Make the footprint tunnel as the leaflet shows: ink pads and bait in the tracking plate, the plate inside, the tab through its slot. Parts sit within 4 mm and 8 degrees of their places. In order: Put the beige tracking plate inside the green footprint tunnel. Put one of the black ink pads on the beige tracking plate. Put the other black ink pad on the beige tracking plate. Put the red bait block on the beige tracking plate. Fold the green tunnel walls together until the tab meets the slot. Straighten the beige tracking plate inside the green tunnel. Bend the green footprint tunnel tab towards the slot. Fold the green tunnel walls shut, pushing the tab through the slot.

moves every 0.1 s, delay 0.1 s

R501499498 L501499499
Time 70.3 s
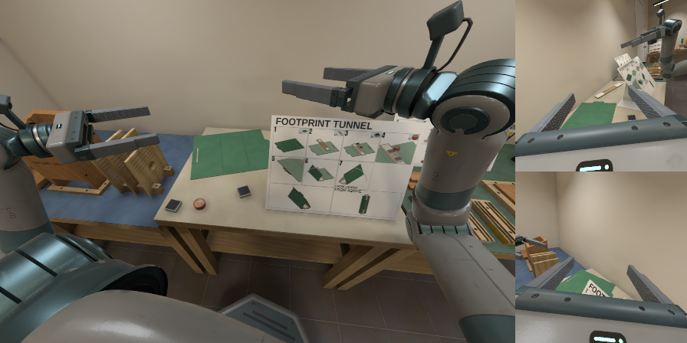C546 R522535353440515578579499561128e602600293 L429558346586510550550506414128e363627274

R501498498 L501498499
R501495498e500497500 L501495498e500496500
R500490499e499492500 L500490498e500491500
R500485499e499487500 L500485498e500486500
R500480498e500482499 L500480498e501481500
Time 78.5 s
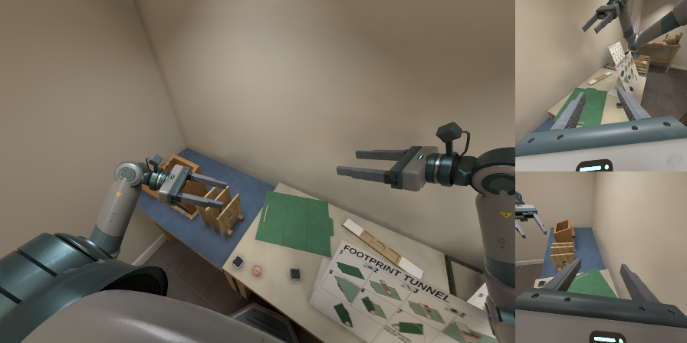C546 R564591341447553566577499563094e629618249 L470618330593536493498486401077e377641270

R542553487491499492500 L547547475503512515500e520508522
R541553487491499492500 L545547475504510516500e524510522
R541554487491499492500 L544547475504508517500e529512521
R541554486491500493500 L543548474505506519500e532513521
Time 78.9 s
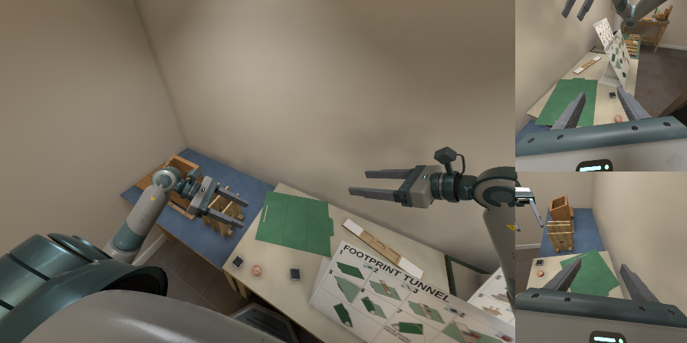C546 R578610337451564560577498564094e634618235 L486635322584552482486488402077e383643277

R542553486491500493500 L542548474505504520500e538514519
R542553486491500492500 L541548473506502521500e543516516
R542553487491499492500 L539548474506500522500e549518512
R541553487491499492500 L536547474507499523500e551517510
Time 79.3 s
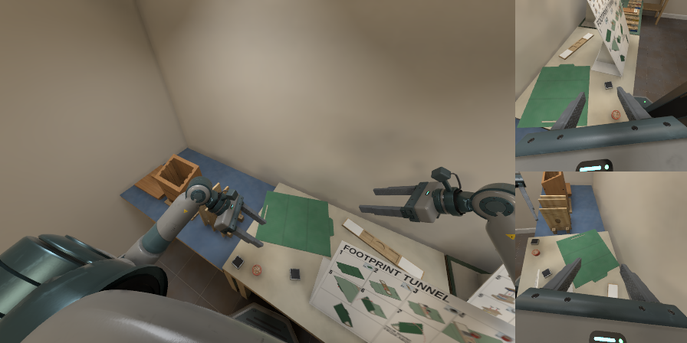C546 R594631332457575551576499565094e637618223 L503654312566573482484491402077e399650284

R541553487491500492500 L534545474507498523500e546510518
R541553486491500492500 L533544474508497523500e540502529
R541552486491500492500 L531543474508496522500e539497538
R541552487491500492500 L527539476508496520500e540495538
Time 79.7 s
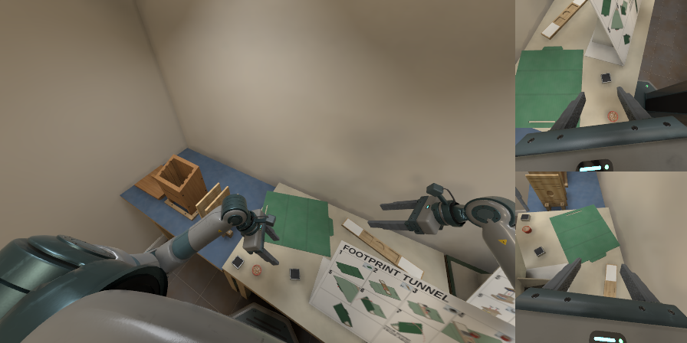C546 R608650328464583542575499566094e638618218 L514670303544590491489496401077e414652291

R541552487491500492500 L522532480506497517500e538495534
R540552487491499492500 L513520487504499511500e527495523
R540552487491499491500 Le514497512
R540551487491499491500
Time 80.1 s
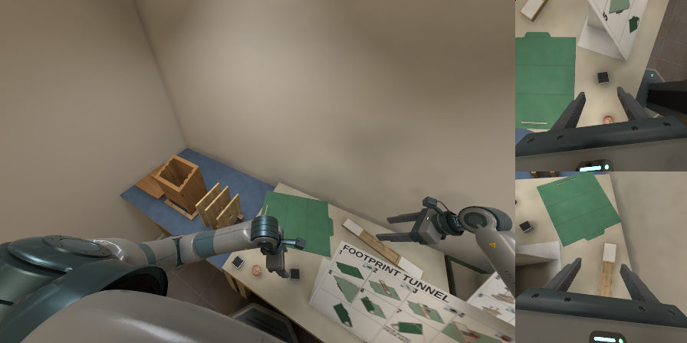C546 R621666324470589534575500566094e637618217 L520678298529596498492500400077e423651299

R539550487491500491500 L498500499
R536545488492500493500
R531538489494500494500
R520524493496500496500
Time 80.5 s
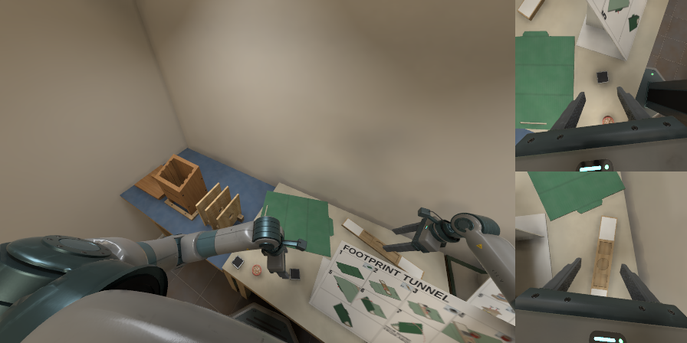C546 R634683320477594524574501567094e637618219 L520679298529596498492500400077e424651300

hold
L499499499
hold
R499498499500500499500
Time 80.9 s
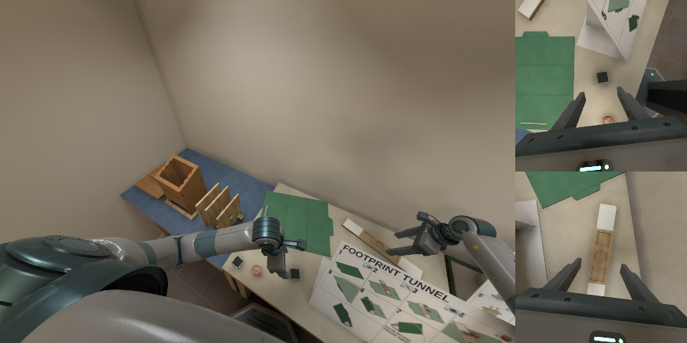C546 R638687319480596522574501567094e636619220 L520679298529596498492500400077e424651300

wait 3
R498498499 L498499499
R498497499
hold
hold
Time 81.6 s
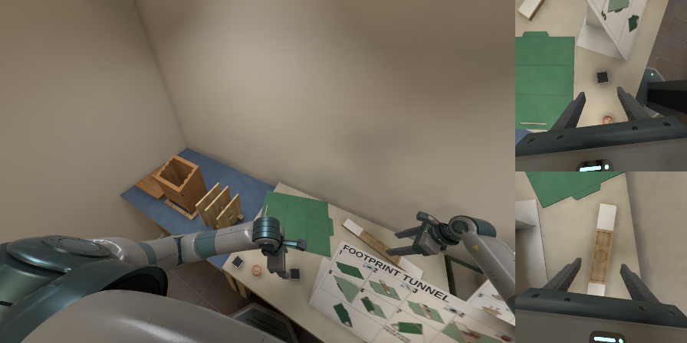C546 R638687319480596522574500567094e637618220 L520679298529596498492500400077e424651300

hold
hold
Re504494502
Re511484501
Re516476502
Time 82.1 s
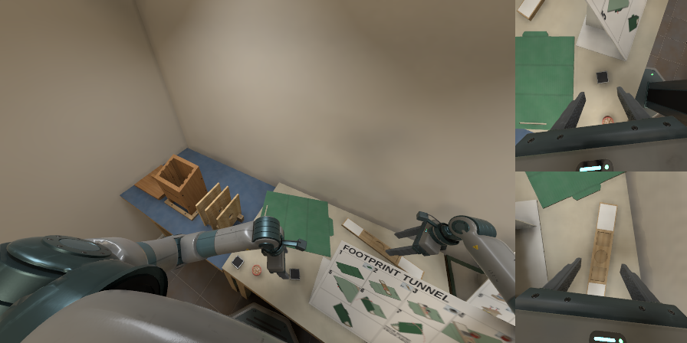C546 R638687319480596521574500567094e638616220 L520679298529596498492500400077e424651300

Re517473503
Re516473504
Re515473505
Re514474506
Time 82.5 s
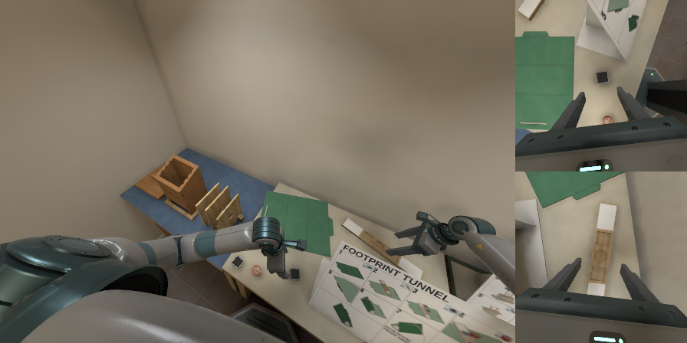C546 R638687319480596521574500567094e642609220 L520679298529596498492500400077e424651300

Re513474506
Re511475507
Re510475508
Re509476509
